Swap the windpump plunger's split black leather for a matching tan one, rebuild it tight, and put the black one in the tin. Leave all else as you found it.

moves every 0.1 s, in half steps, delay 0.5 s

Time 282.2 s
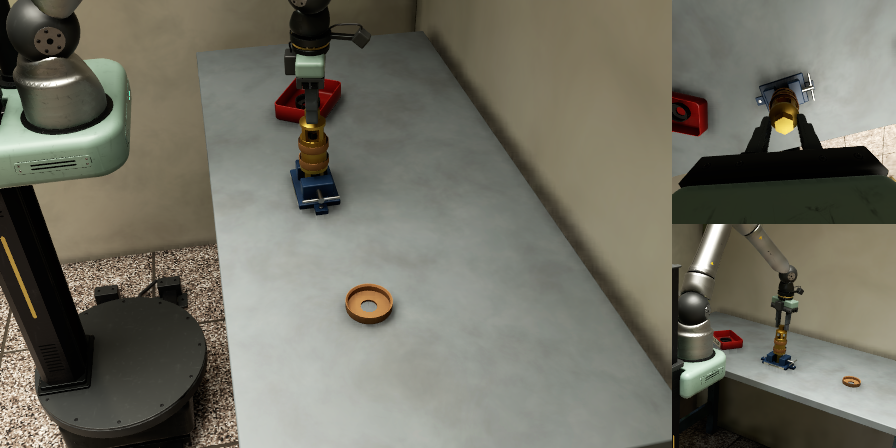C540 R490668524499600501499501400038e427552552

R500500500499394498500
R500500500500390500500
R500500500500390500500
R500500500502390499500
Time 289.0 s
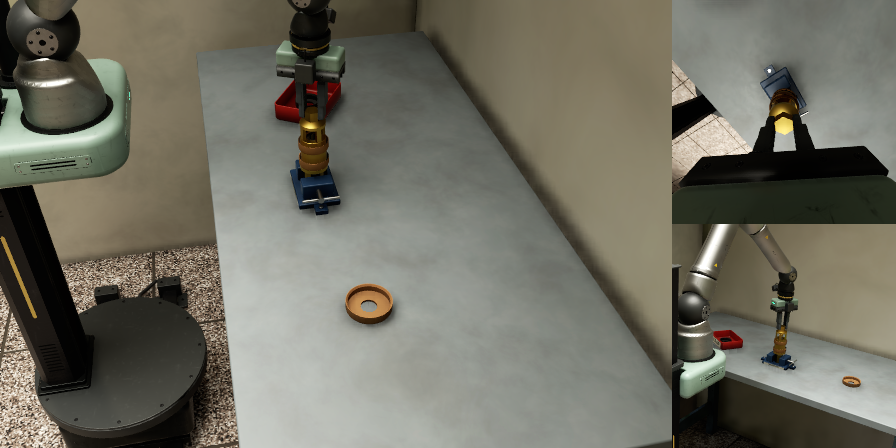C540 R490669524500600501594500466024e425549542

R500500500498564501500
R500500500500522500500
hold
hold
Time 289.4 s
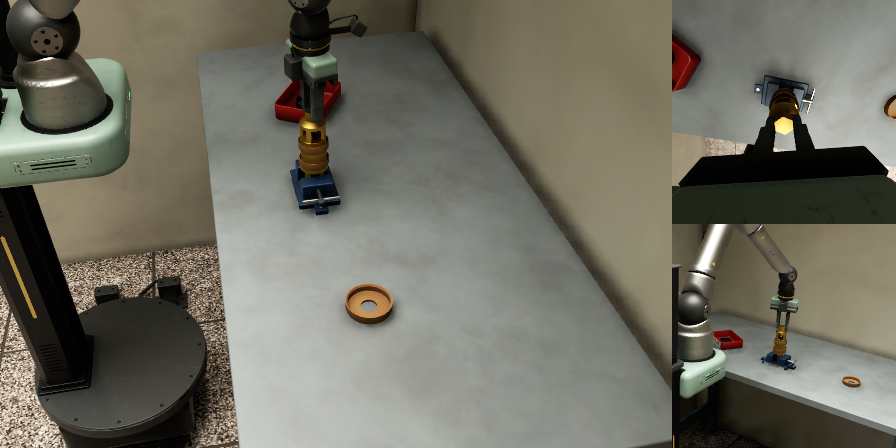C540 R490669524500600501537501407024e426551548

R500500500500500500514
hold
hold
hold
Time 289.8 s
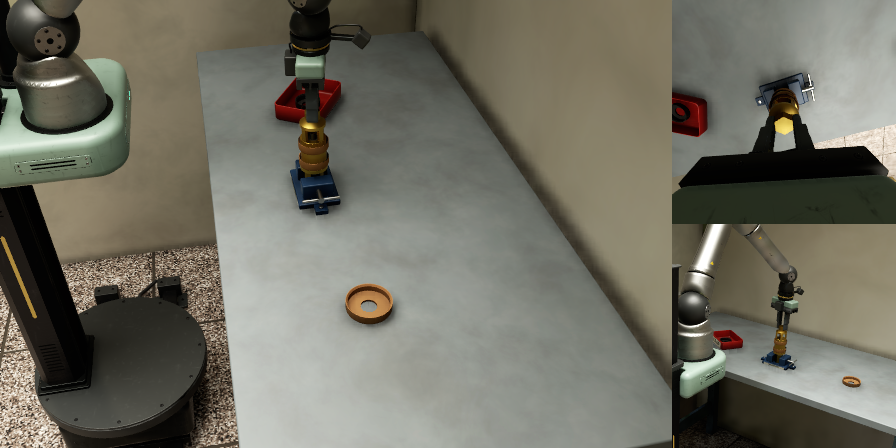C540 R490669524500600501499501400024e427552553

R500500500500492500500
R500500500500454500500
R500500500500412500500
R500500500500394500500
R500500500500390500500
